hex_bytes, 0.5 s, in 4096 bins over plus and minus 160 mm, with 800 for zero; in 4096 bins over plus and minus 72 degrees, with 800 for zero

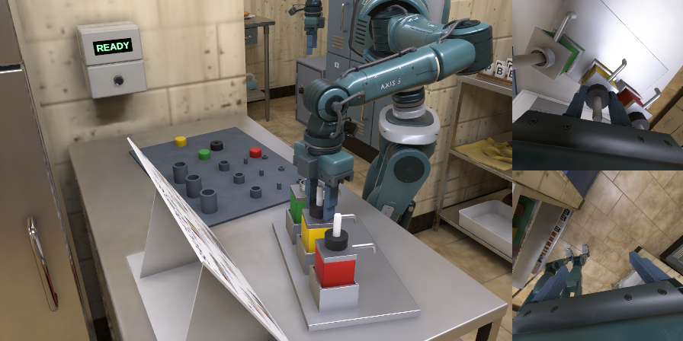R 208 387 1826, 0 100 0, 25 0 97, 110. L 109 452 741, -1 100 -1, 56 -1 -83, 38. Base. Camera 1475, -1 45 89, 100 2 0

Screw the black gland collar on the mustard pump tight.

800800800800800800000800800800800800800844800800800
